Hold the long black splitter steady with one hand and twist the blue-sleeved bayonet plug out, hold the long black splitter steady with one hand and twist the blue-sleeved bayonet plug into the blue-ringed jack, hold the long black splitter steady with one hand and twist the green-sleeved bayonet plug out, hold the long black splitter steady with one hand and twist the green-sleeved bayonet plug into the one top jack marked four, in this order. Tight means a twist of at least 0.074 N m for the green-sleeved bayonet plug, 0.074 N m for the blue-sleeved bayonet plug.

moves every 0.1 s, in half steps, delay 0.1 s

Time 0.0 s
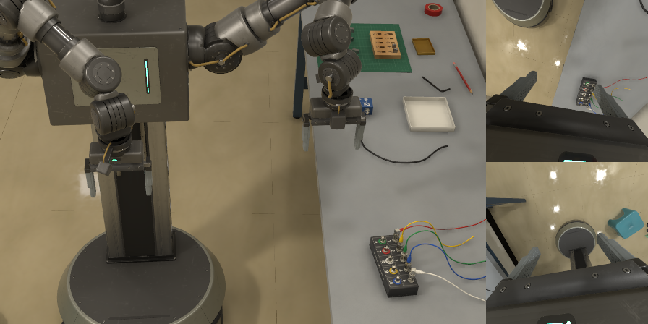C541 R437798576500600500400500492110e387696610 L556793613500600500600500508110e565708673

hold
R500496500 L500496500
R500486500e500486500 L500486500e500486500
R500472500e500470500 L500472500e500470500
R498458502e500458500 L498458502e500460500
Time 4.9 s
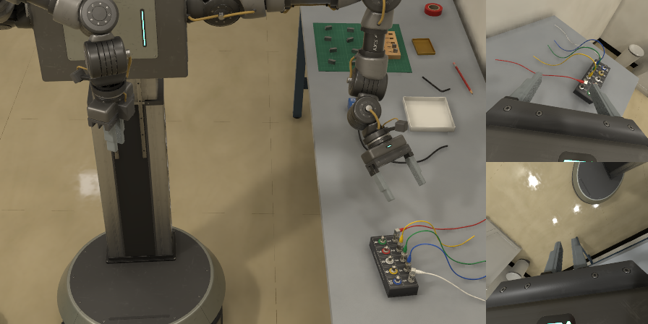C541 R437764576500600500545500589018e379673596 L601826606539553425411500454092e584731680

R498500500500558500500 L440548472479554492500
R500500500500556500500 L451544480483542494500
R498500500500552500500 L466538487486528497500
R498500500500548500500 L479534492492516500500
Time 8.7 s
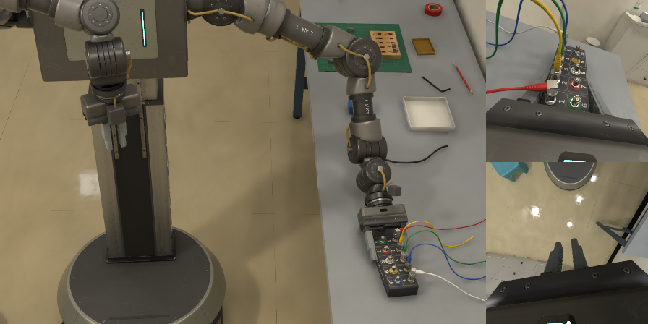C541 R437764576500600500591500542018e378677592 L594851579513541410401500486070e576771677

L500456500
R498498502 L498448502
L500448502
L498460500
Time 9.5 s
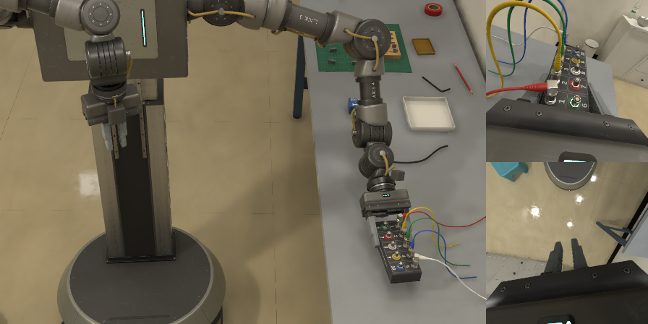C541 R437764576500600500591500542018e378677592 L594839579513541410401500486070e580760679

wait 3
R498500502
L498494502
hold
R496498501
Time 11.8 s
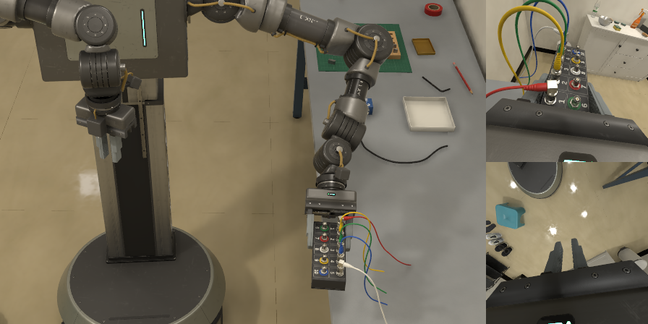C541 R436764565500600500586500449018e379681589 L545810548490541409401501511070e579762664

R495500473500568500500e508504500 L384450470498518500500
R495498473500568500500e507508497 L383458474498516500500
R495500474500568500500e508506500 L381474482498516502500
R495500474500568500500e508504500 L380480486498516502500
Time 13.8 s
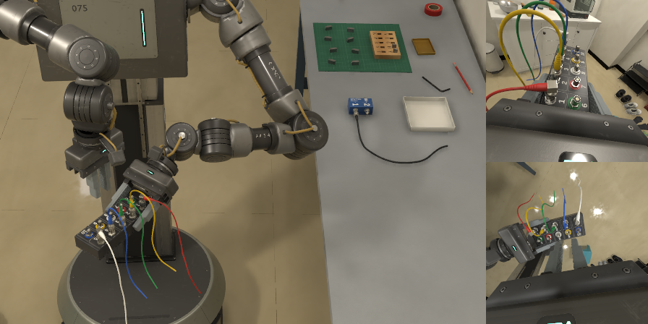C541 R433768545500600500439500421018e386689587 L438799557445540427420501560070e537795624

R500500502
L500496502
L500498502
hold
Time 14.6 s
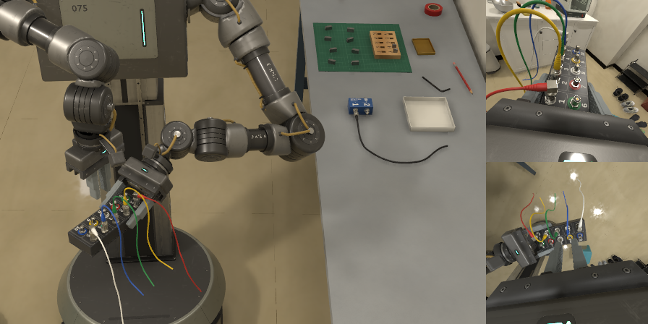C541 R433769545500600500439500421018e386689587 L436799558444540427421500561070e537795624

hold
hold
hold
hold
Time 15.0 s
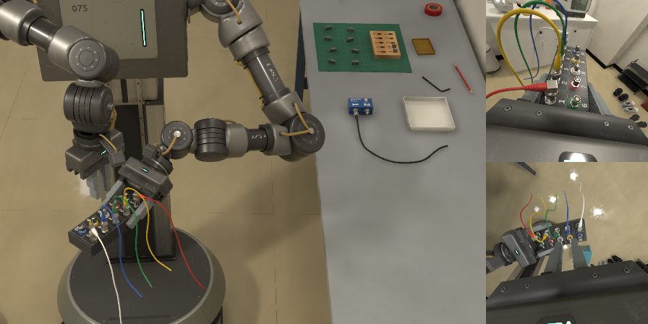C541 R433769545500600500439500421018e386689587 L436799558444540427421500561070e537795624

hold
hold
hold
hold
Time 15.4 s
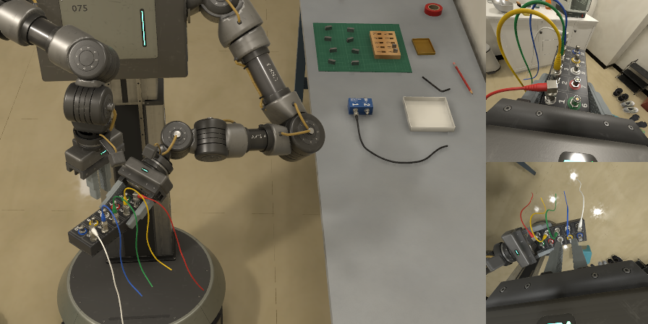C541 R433769545500600500439500421018e386689587 L436799558444540427421500561070e537795624

hold
hold
hold
hold
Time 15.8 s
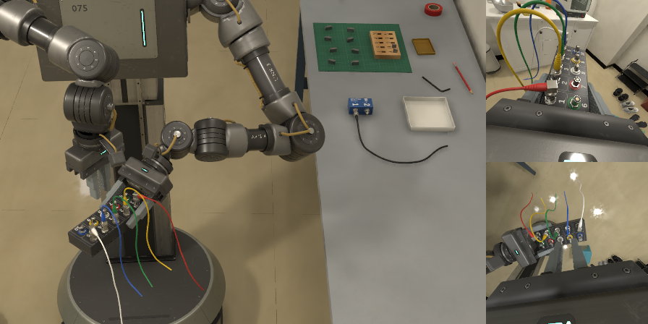C541 R433769545500600500439500421018e386689587 L436799558444540427421500561070e537795624

hold
R498510502
R498524502
R496542501500502500500
R498554502
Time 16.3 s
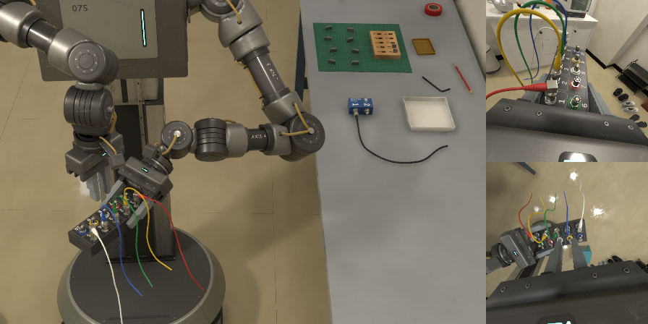C541 R433772545500600500439500421018e385691585 L436799558444540427421500561070e537795624

R498562502
R500562500
R500552500
R500540502
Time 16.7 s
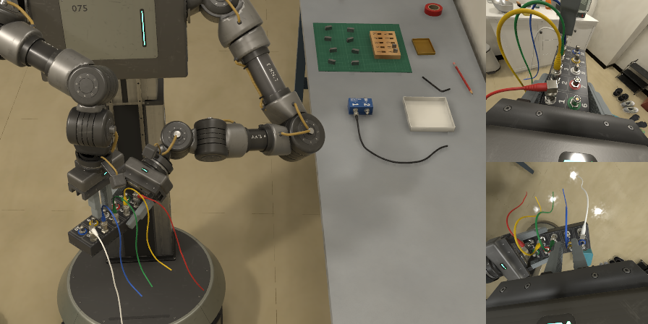C541 R433785545500600501438500421018e384700581 L436799558444540427421500561070e537795624

R500528502
R500520502
R500512502e500500500
hold
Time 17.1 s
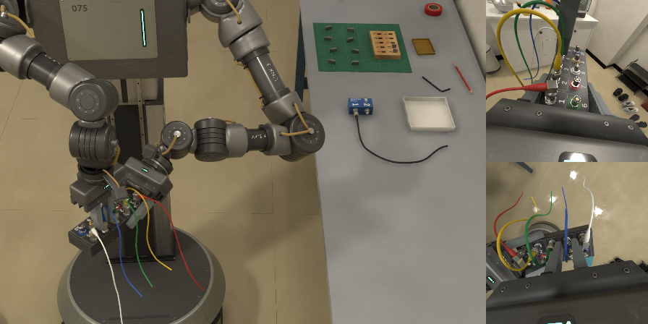C541 R432791545500600500438500421018e384702580 L436799558444540427421500561070e537795624

R500500500
hold
hold
hold
R498498500498500500482
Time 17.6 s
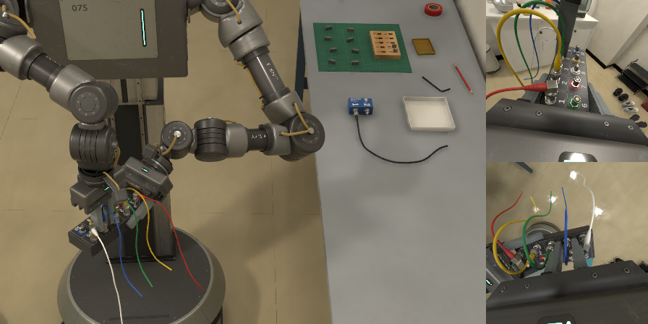C541 R432792545500600500438500421018e384702580 L436799558444540427421500561070e537795624

hold
R500498500500500500500
R500500500500498500500
R500500500500482500500
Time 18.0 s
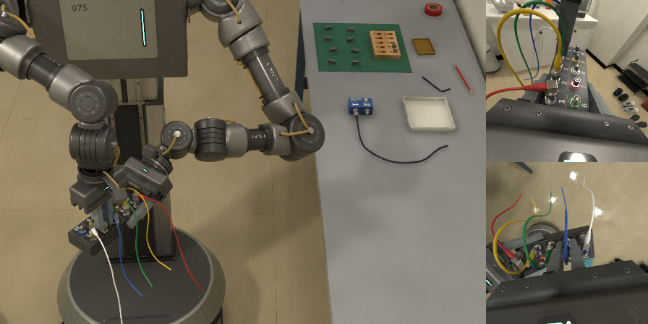C541 R432792545500600500439500421013e384702580 L436799558444540427421500561070e537794624

R498498502500462500500
R498498502500436500500
R500498502500412500500
R500498500500398500500
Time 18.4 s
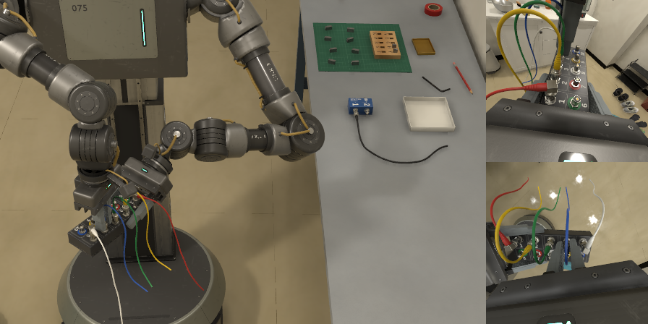C541 R432791545500600500478500402013e385699581 L436799558444540428421500561070e537794624

R500498500500390500500e507488507
R500498502500390500500e502498502
R500498502498390500500e500500500
R500498500500394500500e498502500
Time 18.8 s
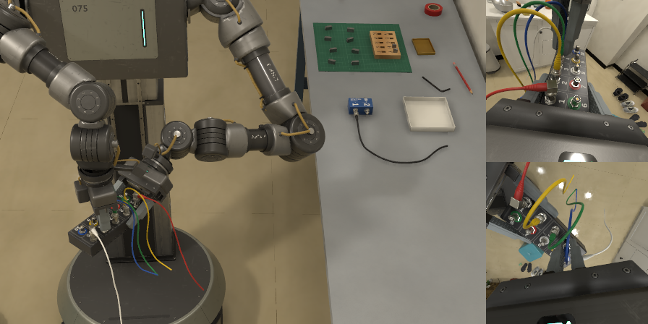C541 R432791545500600500556500417013e385698582 L436799558444540428421500561070e537795623

R500498500500406500500
R500500502500428500500e498498500
R500498502500452500500
R500496502
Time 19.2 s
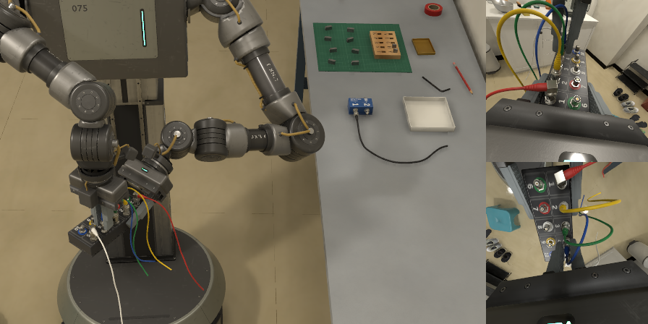C541 R432791545500600500590500457013e386698582 L436799558444540427421500561070e537795624

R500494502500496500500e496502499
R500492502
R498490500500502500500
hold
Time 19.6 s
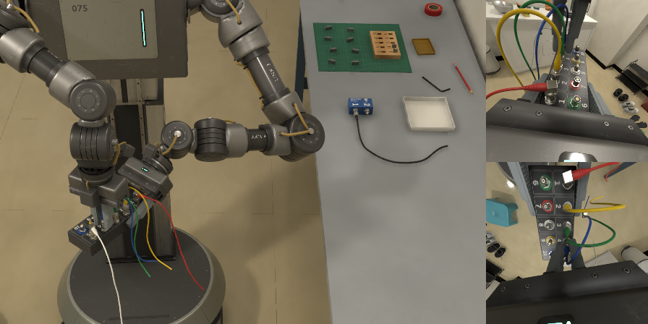C541 R432790545500600500591500459013e385698582 L436799558444539427421500561070e537795624

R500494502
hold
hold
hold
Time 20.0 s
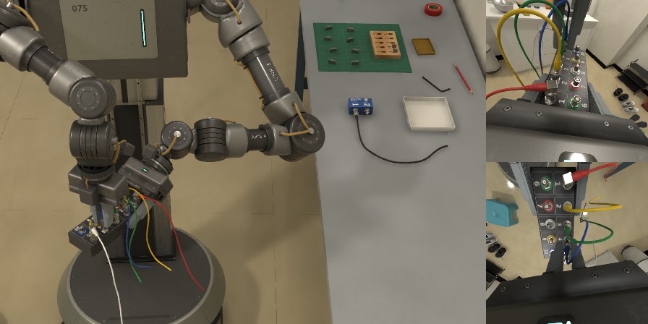C541 R432789545500600500591500459014e385697582 L436799558444540427421500561070e537795624

hold
hold
hold
hold
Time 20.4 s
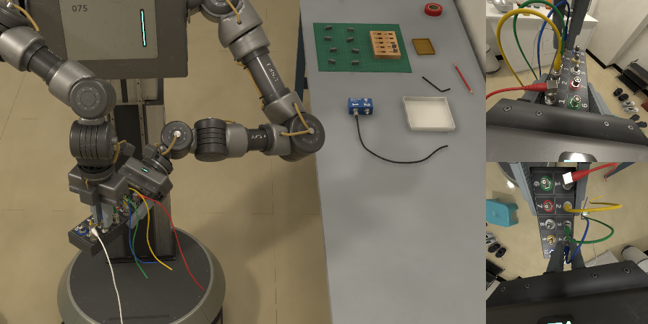C541 R432789545500600500591500458013e385697582 L436799558444540427421500561070e537795624

hold
hold
hold
hold
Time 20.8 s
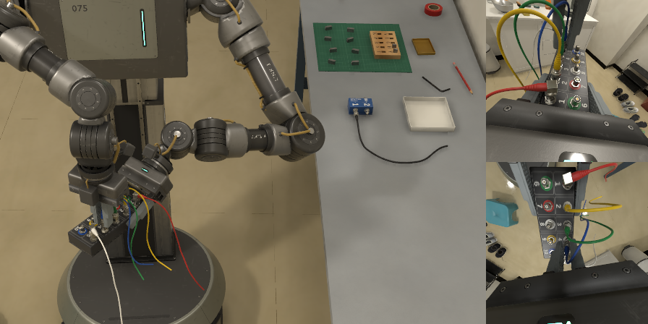C541 R432790545500600500591500458013e385697582 L436799558444540427421500561070e537795624

hold
hold
hold
hold
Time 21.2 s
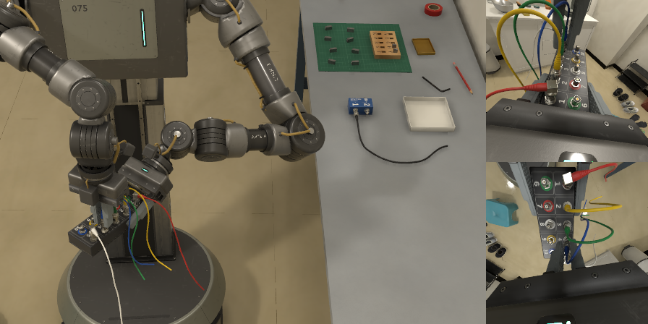C541 R432790545500600500591500458013e385697582 L436799558444540427421500561070e537795624

hold
R500494500
R498490502500502500500
R494490507500512500500
R487492512500524500500
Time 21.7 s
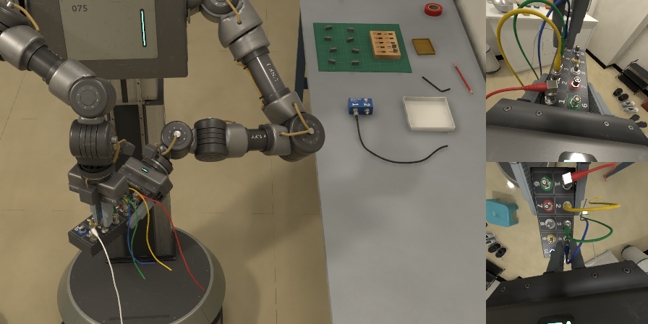C541 R432788545500600500590500457013e384697583 L436799558444540427421500561070e537795624

R473496513500530500500
R459498510500532500500
R455498499500532500500
R460498486500530500500
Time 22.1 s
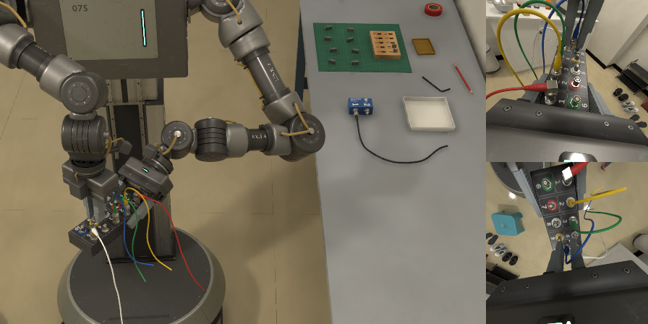C541 R426788547500600500579500438013e376696581 L436799558444540427421500561070e537795624

R473500482502530500500
R486500487500530500500
R497500495500518500500
R500502500
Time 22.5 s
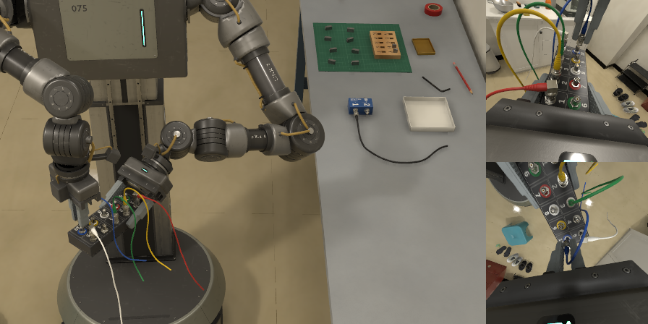C541 R421788544500600500564500423013e373698580 L436799558444540427421500561070e537795624

hold
R500502502
hold
hold
